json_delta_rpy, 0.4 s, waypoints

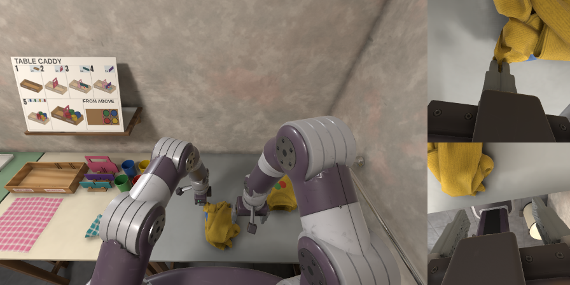R 327 -124 983, 0 0 -100, 0 -100 0, 94. L 461 57 856, 2 0 -100, -100 -4 -2, 4. Base. Camera 25 0 1666, 72 0 -70, 0 -100 0

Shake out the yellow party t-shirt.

{"right": {"position": {"x": -0.3, "y": 0.2, "z": 0.2}, "rotation": {"roll": -0.1, "pitch": 0.0, "yaw": 0.0}}, "left": {"position": {"x": 10.0, "y": -10.0, "z": 80.0}, "rotation": {"roll": -1.8, "pitch": -2.2, "yaw": 7.2}, "grip": 0.00}, "base": {"forward": 0.1, "left": -0.1, "turn_left": 0.0}}
